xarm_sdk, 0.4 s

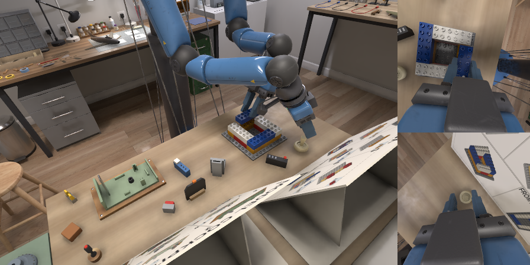R 612 -107 85, 35 35 -87, 70 -71 0, 37. L 418 -117 72, -12 -46 -88, -97 25 0, 30. Base. Camera 729 -670 530, -54 52 -66, 74 67 -8
right.set_servo_cartesian([611.6, -106.6, 85.3, -179.9, -29.3, 44.7])
right.set_gripper_position(339)
left.set_servo_cartesian([418.2, -117.0, 72.5, 179.8, -28.2, -104.1])
left.set_gripper_position(274)
base.move(0.0, 0.0, 0.0)

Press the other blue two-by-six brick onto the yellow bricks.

right.set_servo_cartesian([614.9, -103.5, 84.9, -180.1, -29.8, 46.3])
left.set_servo_cartesian([418.4, -117.9, 58.6, 180.1, -28.4, -104.2])
left.set_gripper_position(184)
